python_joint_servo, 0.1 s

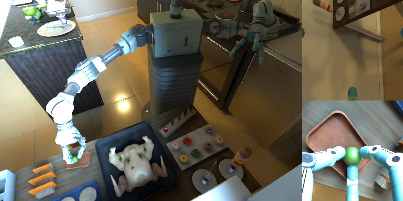R joints 70 57 -53 55 -135 88 -147, 627 -586 31, 44 -5 -90, 36 -91 22, 26, tips 0 -21 147, 17 10 147, -19 11 147. L joints 29 80 20 144 -106 91 -115, 360 280 264, 68 -44 -58, -71 -61 -36, 142, tips 0 82 147, 71 -41 147, -71 -41 147. Torso joints 289. Base. Camera 1000 -273 739, -67 7 -74, 15 99 -4
right.servo_j([1.228, 1.001, -0.927, 0.959, -2.360, 1.529, -2.570])
right.gripper.move(0.026)
right.move_thumb(0.000, -0.021, 0.147)
right.move_index(0.017, 0.010, 0.147)
right.move_middle(-0.019, 0.011, 0.147)
left.servo_j([0.502, 1.404, 0.353, 2.514, -1.850, 1.592, -2.004])
left.gripper.move(0.142)
left.move_thumb(0.000, 0.082, 0.147)
left.move_index(0.071, -0.041, 0.147)
left.move_middle(-0.071, -0.041, 0.147)
torso.move(0.289)
base.move(0.000, 0.000, 0.000)

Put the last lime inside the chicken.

right.gripper.move(0.010)
right.move_thumb(0.000, -0.019, 0.146)
right.move_index(0.014, 0.008, 0.146)
right.move_middle(-0.015, 0.009, 0.147)
